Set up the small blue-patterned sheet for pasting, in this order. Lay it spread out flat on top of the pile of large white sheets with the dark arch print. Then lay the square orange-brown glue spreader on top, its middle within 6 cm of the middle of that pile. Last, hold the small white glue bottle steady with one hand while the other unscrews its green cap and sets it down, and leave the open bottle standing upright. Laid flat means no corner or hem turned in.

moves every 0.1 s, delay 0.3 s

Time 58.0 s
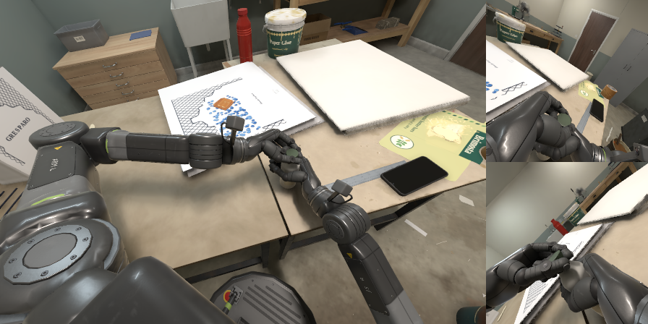C551 R510600327409513540540499592000t516542620i521552622m505537617r489545618l472584610e570623216 L524585320582547467463500407000t518460623i517443623m506452563r490457555l478458551e397560317

L500499499500500500500
hold
R505500500500499502500
Li506532480m500502500
Lt502462477i505530483
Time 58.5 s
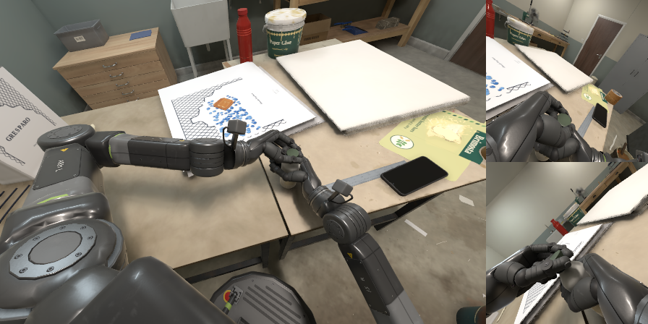C551 R511600327409513540540500592000t516542620i521552622m505537617r489545618l472584610e570623216 L525585320584546471468500405000t518460623i517443623m506453563r490457555l478458551e399562317

Lt501481492i502515494m500501500
Lt500501500i500500501m500500501
Li500499500
Lt500501499i500500499
Lt500501500i500501499
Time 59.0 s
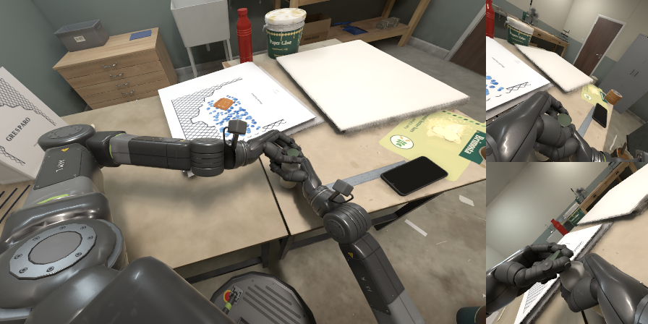C551 R511600327409513540540499592000t516542620i521552622m505537617r489545618l472584610e570623217 L525585320584546471468500405000t518461623i518442623m506452563r490457555l478458551e399562318

Lt500505500i500499499m500500501r500500501l500501501
R503499499 Lt498516501i499490501m500502505r500501504l501502503
Lt498519501i498481501m500502507r500503505l501502506
Lt497515501i497479500m500501505r500502506l500501503
Li498490500m500501505l500500502
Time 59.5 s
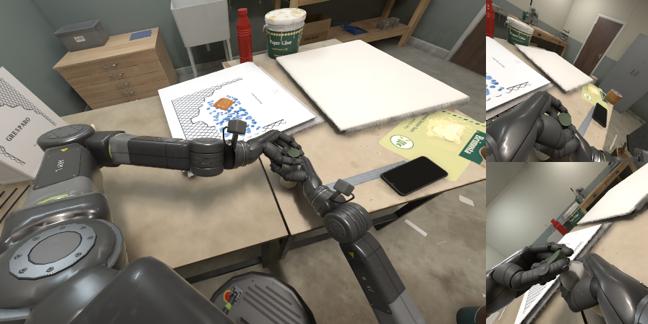C551 R511600327409512539540500592000t516542620i521552622m505537617r489545618l472584610e571623217 L524585320584546471468500405004t518464623i517437624m506453564r490457556l478458551e399562318

Li500501500m500502504l500500502
Li500506500r500500502
Lt500501500i500505500m500501502r500500502
Lr500500502l500500502
Lr500500502
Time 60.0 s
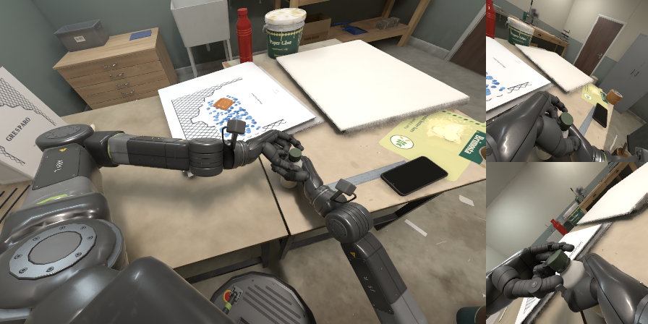C551 R512600327409512539539500592000t516542620i521552622m505537617r489545618l472584610e572623217 L524585320584546471468500405032t515483624i515417625m506456572r490460563l478460556e398562317

Ri498483491m501493494r500496498
L500493499l501501501
L498486499501500501500
Ri498486493 L498478500503502502500
L499475500505505504500
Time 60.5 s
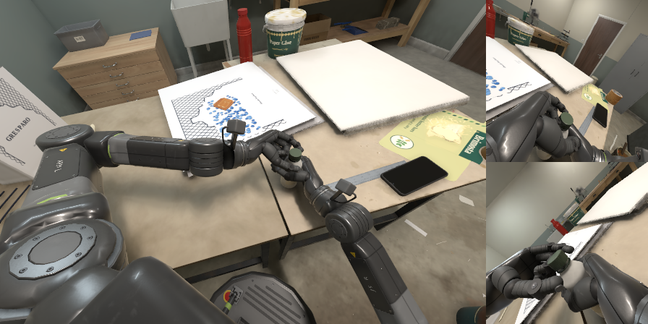C551 R512600327409512539539500592000t517542620i521551622m505537617r489545618l472584610e572623217 L524585320584546471468500405029t515484624i515422625m506457574r490460566l478460559e398562317

Ri499483492 L501479500510512507500
Ri501478489 L502486501516520512500
L502491501520525514500
Ri500481490m501494495 L502492500522527515500
Ri498484492 L503493499522527515500
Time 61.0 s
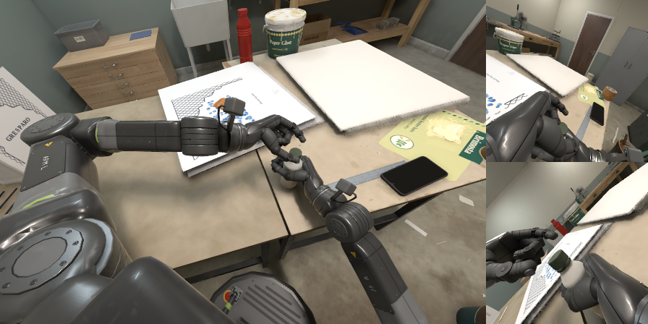C551 R512599327409512539539500592000t516542620i518552622m505537616r488544617l472584610e572622217 L523576320576556467456507410029t515484624i515422625m506457574r490460566l479461560e398556318

L503493499522527515500
L503494498522528514500
Ri497486494 L502494498521529513500
L502496498520530511500e522488512
L502496498519531510500e524490512
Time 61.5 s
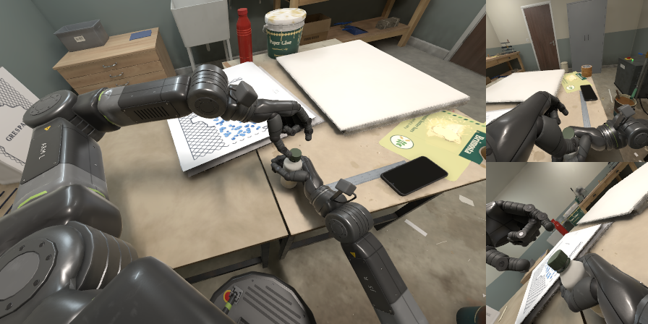C551 R512600327409512539539500592000t517542620i523551622m505537616r488544617l472584610e572623216 L523573321540586467417518447029t515484624i515422625m506457574r490460566l479461560e404547323

L502497498517533508500e524494511
Ri497485492 L501498498515534507500
L501500498513534505500
Ri497484491 L501501497511535503500
Ri499482490 L501501498508536502500
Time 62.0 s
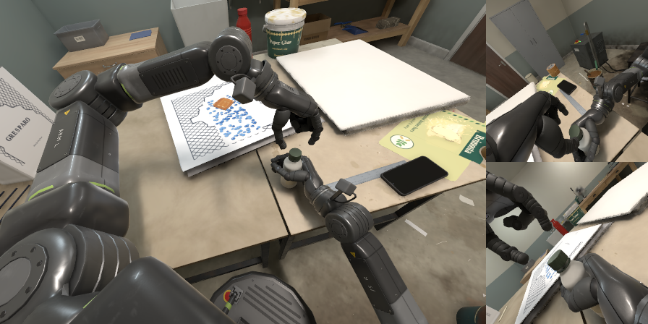C551 R512599327409512539539500592000t517542620i523552623m505537616r488544617l472584610e571623216 L523572321511598484401511500029t515484624i515422625m506457574r490460566l479461560e417542330

Ri498483491 L501501499505538502500
Ri498485493 L501502499503538501500e530503507
Ri498484492 L500503499502537500500
L500502499501534500500
Ri499481490 L501502498500530500500
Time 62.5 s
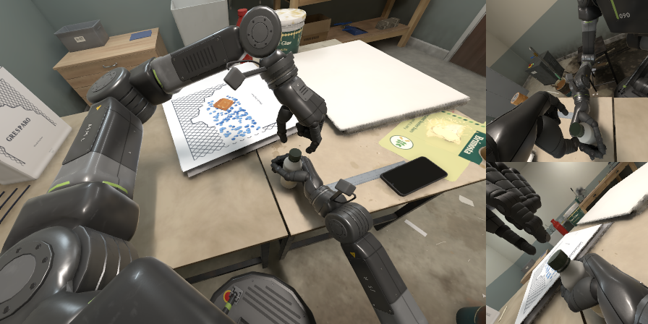C551 R512600327409512539539500592000t517542620i521551621m505537616r488544617l472584610e572623216 L522573321500600499426501567029t515484624i515422625m506457574r490460566l479461560e431544335

Ri498483492 L501501498500523500500
L500501499500517500500
L500500499501510500500e510497500
R500500499 L500499499501504500500
hold
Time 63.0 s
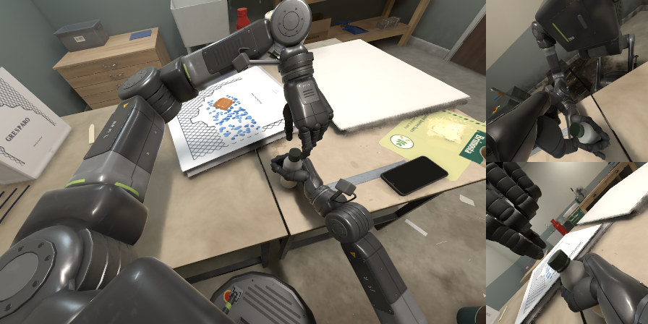C551 R511599327409512539539500592000t517542620i521551622m505537616r488544617l472584610e571623216 L522574321500600499470501596029t515484624i515422625m506457574r490460566l479461560e445546336

Ri498482491m500494496
hold
hold
Ri498484492m501493495
L500500499
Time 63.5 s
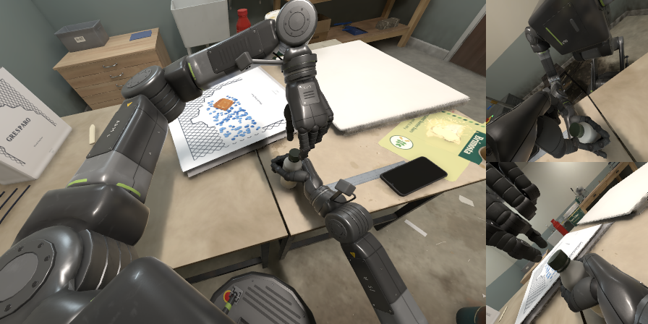C551 R512600327409512539539500592000t517542620i521552622m505537616r488544617l472584610e571623217 L522575321500600500477500597029t515484624i515422625m506457574r490460566l479461560e447546337

Ri498483491
Ri499480489m501494495
hold
Ri498483491m500494496
Ri498484492m500495496 L500501500
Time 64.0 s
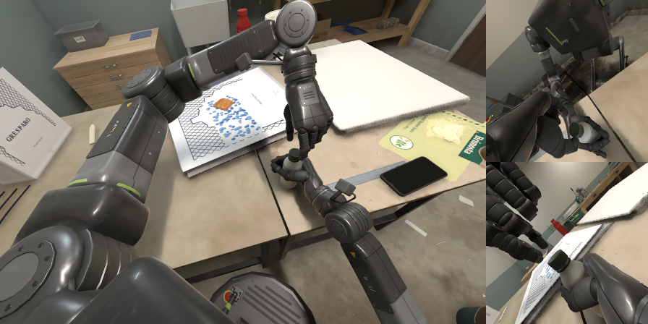C551 R512600327409512539539500592000t516542620i520551622m505536616r488544617l472584610e571623217 L522575321500600500476500597029t515484624i515422625m506457574r490460566l479461560e447546336

L501508501
L501515503
L502516503
Ri499482491m501494496 L501513502
hold
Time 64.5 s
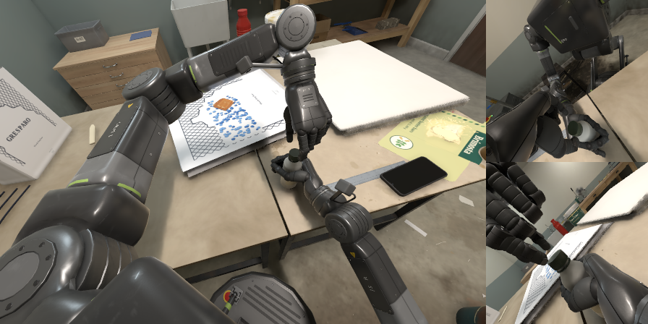C551 R512600327409512539539500592000t516542620i521551622m505536616r488544617l472584610e571623217 L522578322500600500476500597029t515484624i515422625m506457574r490460566l479461560e447547337

L500501499
Ri499481490
hold
Lt500496500i500503500
Ri498482491m500495496r501496498 Lt500495500i500504500
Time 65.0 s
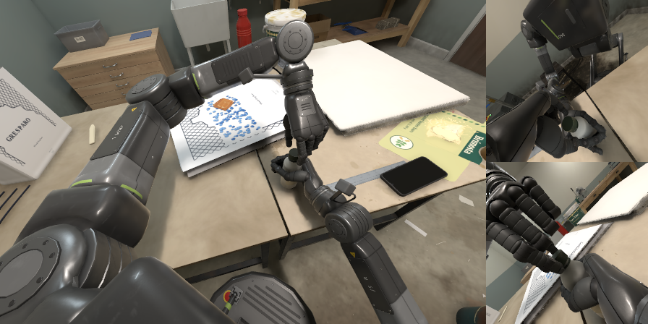C551 R512600327409512539539500592000t516542620i520551622m505536616r488544617l472584610e571623217 L523582323500600500476500597029t515484624i515422625m506457574r490460566l479461560e447550336

Li500504500
Lt500496500i500504500
Ri498483492m501494496 Lt500497500i500504500
Lt500497500i500504500
Lt500496500i500504500
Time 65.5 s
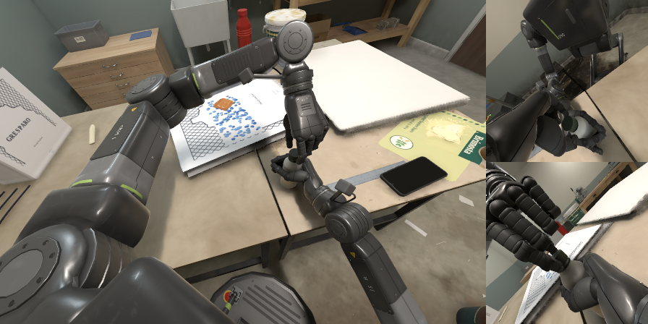C551 R512600327409512539539500592000t517542620i522551622m505536616r488544617l472584610e571623217 L523582323500600500476500597023t515480624i515426625m506457574r490460566l479461560e447550336

Ri499481489m500495496r501497499 Li500504500
Lt500496500i500499500
Lt500496500
Lt500496500
Ri499482491m501494496r500497498 Lt500496500
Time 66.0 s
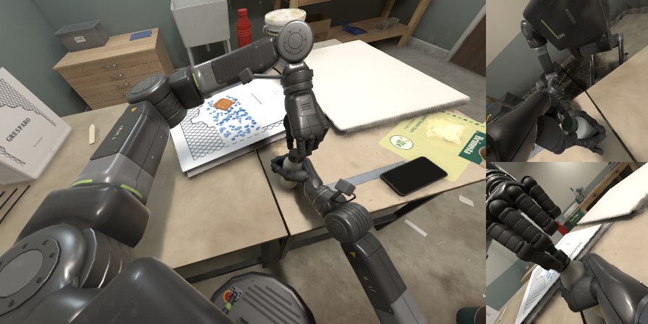C551 R511600327409512539539500592000t516542620i520551622m505536616r489544617l472584610e571623217 L523582323500600500476500597016t515475624i515430625m506457574r490460566l479461560e447550336

Lt500496500
Lt500499500i500501500
Lt500491497i501510498m500500498r500500499l500500499
Lt501483494i502518495m500500497r500500497l500500497
Ri499481490m500495497 Lt502479492i503522494m500500497l501500497
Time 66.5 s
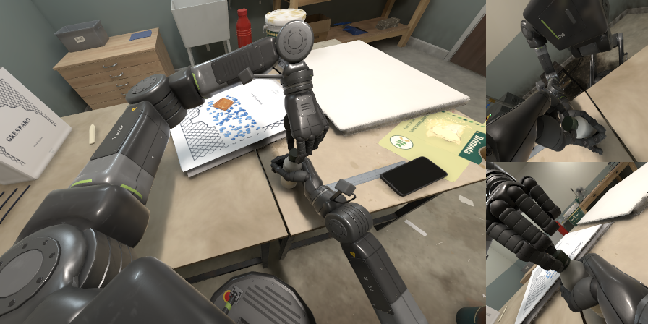C551 R512600327409512539539500592000t516542620i520551622m505536616r489544617l472584610e571623216 L523582323500600500476500597013t515471625i515428625m506457574r490460566l479461560e447550336

Li503520494m500500497r500500497
Li503520494m500500497r500500497l501499498
Ri498482491m501494496r501498499 Lm500500497l500500498
Lm500500497r500500497l500500498
L501498499500494500500m500500497r500500497l500500498
